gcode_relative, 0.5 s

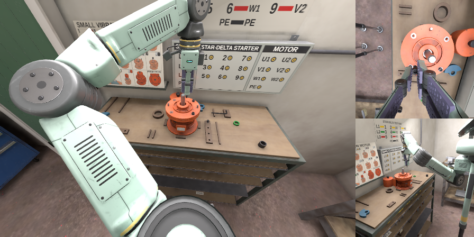R 660 40 254, 0 0 -100, 99 12 0, 9. Base. Head 9 43. Camera 238 13 493, 72 11 -68, 15 -99 0

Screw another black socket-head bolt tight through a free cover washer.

G91 G1 X-12.6 Y57.1 Z-57.0 A0.0 B-0.1 C19.6 S6.7
